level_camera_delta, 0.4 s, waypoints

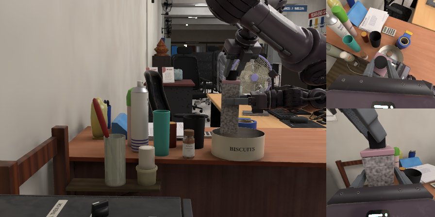R 229 155 1182, -98 4 19, 19 0 98, 79. L 235 60 1175, -17 81 57, 96 0 29, 34. Camera 376, 0 16 99, 100 -1 0

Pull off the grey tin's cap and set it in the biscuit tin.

R500499500501500500478 L500499500500500500466
